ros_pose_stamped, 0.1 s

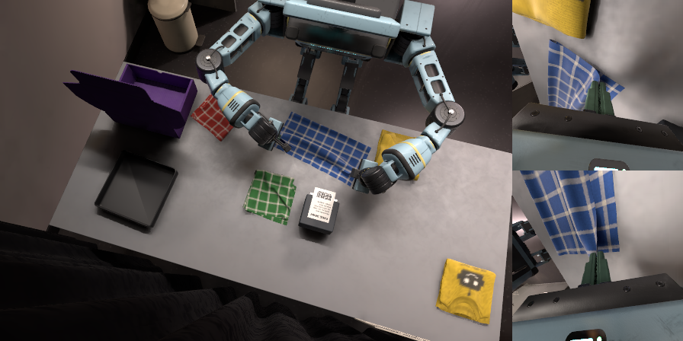R 495 -120 845, -35 17 -92, 91 -17 -38, 1. L 559 202 844, -36 -17 -92, 93 -3 -36, 1. Base. Camera 1026 4 2142, -28 -12 -95, -28 96 -4
right_pose: {position: {x: 0.4946, y: -0.1198, z: 0.8454}, orientation: {x: -0.760, y: -0.618, z: 0.085, w: 0.181}}
right_gripper: {position: 0.0013}
left_pose: {position: {x: 0.5586, y: 0.2018, z: 0.8439}, orientation: {x: -0.692, y: -0.692, z: 0.193, w: 0.067}}
left_gripper: {position: 0.0014}
base: {forward: 0.0000, left: 0.0000, turn_left: 0.000}

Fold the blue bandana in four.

right_pose: {position: {x: 0.5123, y: -0.1232, z: 0.8326}, orientation: {x: -0.761, y: -0.611, z: 0.093, w: 0.199}}
right_gripper: {position: 0.0005}
left_pose: {position: {x: 0.5768, y: 0.1983, z: 0.8328}, orientation: {x: -0.683, y: -0.696, z: 0.208, w: 0.074}}
